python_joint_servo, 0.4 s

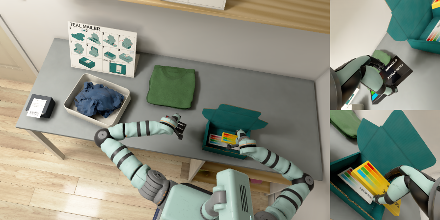R joints 72 47 -59 121 80 -109 109, 475 -74 171, 0 -1 -100, 99 14 0, 47, tips 13 9 105, 18 68 105, 3 68 106. L joints 44 83 -35 136 81 -87 87, 431 259 179, 0 0 -100, -100 9 0, 51, tips 13 -8 105, 17 -71 105, 3 -71 105. Torso joints 244. Base. Camera -120 177 1496, 42 11 -90, 36 -93 5
right.servo_j([1.256, 0.826, -1.022, 2.116, 1.403, -1.908, 1.908])
right.gripper.move(0.047)
right.move_thumb(0.013, 0.009, 0.105)
right.move_index(0.018, 0.068, 0.105)
right.move_middle(0.003, 0.068, 0.106)
left.servo_j([0.768, 1.442, -0.606, 2.377, 1.411, -1.514, 1.526])
left.gripper.move(0.051)
left.move_thumb(0.013, -0.008, 0.105)
left.move_index(0.017, -0.071, 0.105)
left.move_middle(0.003, -0.071, 0.105)
torso.move(0.244)
base.move(0.000, 0.000, 0.000)

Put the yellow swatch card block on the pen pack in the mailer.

right.servo_j([1.227, 0.734, -1.053, 1.997, 1.294, -1.847, 1.847])
right.gripper.move(0.032)
right.move_thumb(0.015, 0.031, 0.101)
right.move_index(0.017, 0.054, 0.103)
right.move_middle(0.003, 0.060, 0.104)
left.servo_j([0.813, 1.379, -0.652, 2.368, 1.398, -1.596, 1.611])
left.gripper.move(0.036)
left.move_thumb(0.014, -0.031, 0.102)
left.move_index(0.018, -0.056, 0.104)
left.move_middle(0.003, -0.065, 0.104)
